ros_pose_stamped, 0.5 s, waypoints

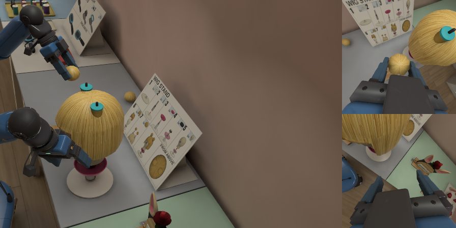R 551 -392 1049, 47 23 -85, 84 -42 35, 94. L 537 -15 1121, 55 -24 -80, -36 -93 3, 56. Base. Camera 582 -1152 1826, 24 76 -60, 97 -19 15
right_pose: {position: {x: 0.5508, y: -0.3916, z: 1.0495}, orientation: {x: 0.799, y: 0.535, z: 0.272, w: 0.036}}
right_gripper: {position: 0.0937}
left_pose: {position: {x: 0.5374, y: -0.0149, z: 1.1214}, orientation: {x: 0.933, y: -0.171, z: 0.308, w: 0.072}}
left_gripper: {position: 0.0557}
base: {forward: 0.0000, left: 0.0000, turn_left: 0.000}

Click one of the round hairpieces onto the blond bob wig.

right_pose: {position: {x: 0.5506, y: -0.3917, z: 1.0496}, orientation: {x: 0.799, y: 0.535, z: 0.272, w: 0.035}}
left_pose: {position: {x: 0.5829, y: -0.1250, z: 1.2120}, orientation: {x: 0.910, y: -0.243, z: 0.322, w: 0.093}}
left_gripper: {position: 0.0458}
base: {forward: -0.0002, left: -0.0001, turn_left: 0.000}
